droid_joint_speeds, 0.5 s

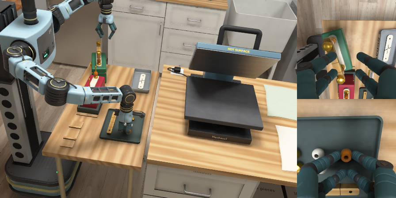R joints 83 36 -97 68 -91 78 -58, 577 -243 26, 0 0 -100, 0 -100 0, 16, tips 18 -16 130, 19 16 130, -19 7 128, -19 -7 128. L joints 114 72 -88 124 -69 106 55, 361 267 261, 0 0 -100, 100 -1 0, 35, tips 18 26 131, 19 -25 131, -19 -25 131, -19 25 131. Torso joints 653. Base. Camera 736 -1334 1090, -4 79 -61, 99 12 9

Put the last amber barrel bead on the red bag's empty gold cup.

[0.27, 0.19, 0.05, 0.50, 0.09, 0.26, 0.29, 0.99, 0.000, 0.000, 0.000, 0.000, 0.000, 0.000, 0.000, 0.000, 0.000, 0.000, 0.000, 0.000, 0.00, 0.00, 0.00, 0.00, 0.00, 0.00, 0.00, 0.69, 0.000, 0.000, 0.000, 0.000, 0.000, 0.000, 0.000, 0.000, 0.000, 0.000, 0.000, 0.000, 0.001, 0.000, 0.000, 0.000]
